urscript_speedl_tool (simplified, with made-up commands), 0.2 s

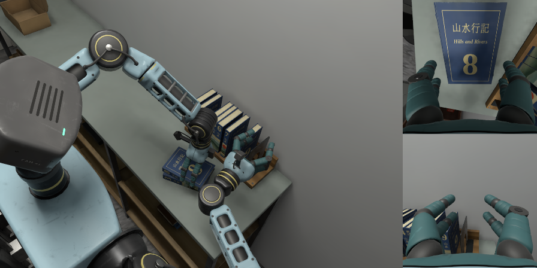R 213 697 529, 63 -9 77, 77 0 -63, 50, tips 19 -33 131, 19 33 131, -19 33 131, -19 -33 131. L 48 873 556, -1 100 0, 50 0 87, 112, tips 19 66 131, 19 -66 131, -19 -66 131, -19 66 131. Base. Camera 1748, 5 78 62, 100 -7 0

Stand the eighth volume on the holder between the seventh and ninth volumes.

right: speedl(in_tool([0.000, 0.000, 0.000, 0.00, 0.00, 0.00]), a=5)
right: rq_move(140)
right: set_thumb([0.000, 0.000, 0.000])
right: set_index([0.000, 0.000, 0.000])
right: set_middle([0.000, 0.000, 0.000])
right: set_ring([0.000, 0.000, 0.000])
left: speedl(in_tool([-0.006, 0.000, 0.067, 0.00, 0.00, 0.00]), a=5)
left: rq_move(0)
left: set_thumb([0.000, 0.000, 0.000])
left: set_index([0.000, 0.000, 0.000])
left: set_middle([0.000, 0.000, 0.000])
left: set_ring([0.000, 0.000, 0.000])
set_base([0.000, 0.000, 0.00])
